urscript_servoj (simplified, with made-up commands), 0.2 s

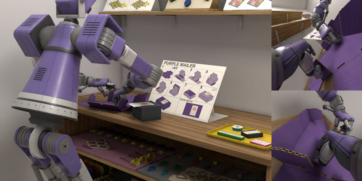R joints 75 22 -75 77 77 -48 -40, 505 36 -4, 9 2 -100, 13 99 3, 1, tips 18 35 104, 19 59 105, 7 44 70, -10 41 62. L joints 55 32 -30 61 121 -58 -116, 592 150 57, 51 -49 -71, -1 82 -57, 26, tips 17 -18 107, 16 -75 107, 7 -43 74, -10 -41 66. Torso joints 467. Base. Camera -1251 -1174 524, 83 52 -19, 53 -85 0
right: servoj([1.3138, 0.3865, -1.3132, 1.3461, 1.3508, -0.8297, -0.7048])
right: rq_move(252)
right: set_thumb([0.018, 0.035, 0.104])
right: set_index([0.019, 0.059, 0.105])
right: set_middle([0.007, 0.044, 0.070])
right: set_ring([-0.010, 0.041, 0.062])
left: servoj([0.9517, 0.5634, -0.5220, 1.0627, 2.1191, -1.0087, -2.0299])
left: rq_move(186)
left: set_thumb([0.017, -0.018, 0.107])
left: set_index([0.016, -0.075, 0.107])
left: set_middle([0.007, -0.043, 0.074])
left: set_ring([-0.010, -0.041, 0.066])
set_torso([0.467])
set_base([0.000, 0.000, 0.0000])

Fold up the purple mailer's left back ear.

right: servoj([1.3061, 0.3834, -1.3190, 1.3320, 1.3500, -0.8273, -0.7164])
right: rq_move(246)
right: set_thumb([0.018, 0.034, 0.106])
right: set_index([0.019, 0.060, 0.107])
right: set_middle([0.007, 0.044, 0.071])
left: servoj([0.9451, 0.5299, -0.5310, 1.0726, 2.0961, -0.9741, -2.0254])
left: rq_move(187)
set_base([0.000, 0.000, 0.0001])
